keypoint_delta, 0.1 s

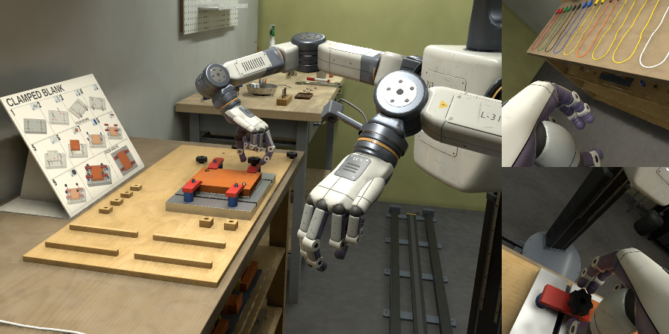R 17 404 1435, 3 100 -3, 94 -3 -34, 39, tips 15 20 124, 24 74 125, 6 74 125, -10 40 66, -21 39 60. L 111 327 703, -4 100 -1, 73 4 68, 32, tips 15 -23 124, 23 -70 126, 6 -70 125, -10 -40 66, -22 -39 59. Base. Camera 494, 1 29 96, 100 -3 0

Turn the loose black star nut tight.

R500501496493499474507499540t500500500i500500500m500500500r500500500l500500500 L500500500497500497504501503t500500500m500500500r500500500l500500499 B500500500
